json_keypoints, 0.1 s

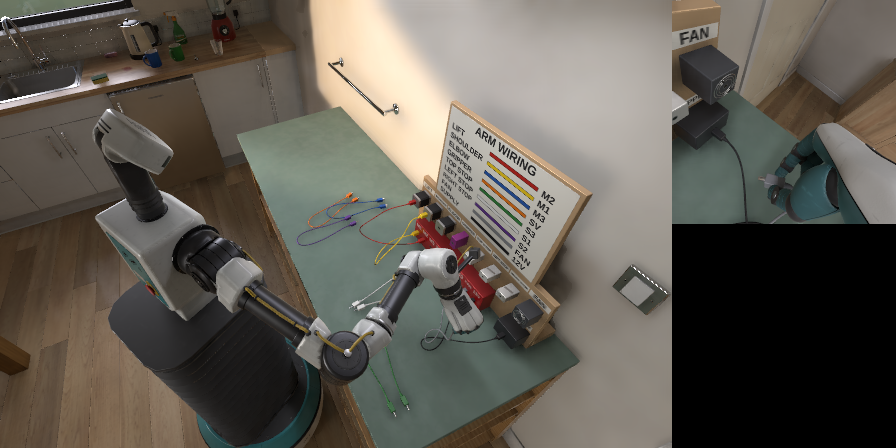R 370 -652 146, 17 3 -98, -34 -94 -9, 1, tips 17 35 125, 17 58 125, 7 45 63, -10 43 56, -22 42 51. Base. Camera -176 -720 1039, 52 46 -72, 62 -78 -6
{"arm": {"points": [349.3, -655.4, 264.4, 373.6, -642.1, 147.2, 366.4, -661.8, 145.4], "thumb": [16.8, 35.2, 124.5], "index": [17.2, 57.7, 125.5], "middle": [6.7, 44.7, 62.8], "ring": [-10.5, 42.6, 55.8], "little": [-22.0, 42.0, 50.7]}, "base": [0.0, 0.0, 0.000]}

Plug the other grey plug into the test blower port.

{"arm": {"points": [349.4, -655.2, 264.9, 373.1, -642.9, 147.4, 366.4, -661.6, 145.8], "thumb": [17.7, 50.2, 119.6], "index": [18.6, 42.5, 119.6], "ring": [-10.6, 42.3, 55.7], "little": [-21.6, 42.0, 50.6]}, "base": [0.0, 0.1, 0.000]}
